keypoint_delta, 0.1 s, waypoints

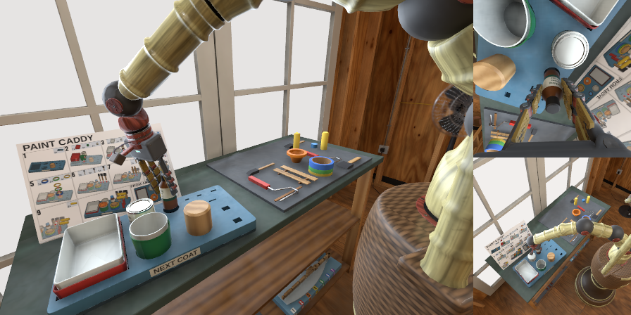R -229 316 561, 12 97 23, -89 -1 46, 43. Base. Camera 1278, -2 38 93, 100 4 0

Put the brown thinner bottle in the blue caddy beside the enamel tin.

R500516497495499502505499497
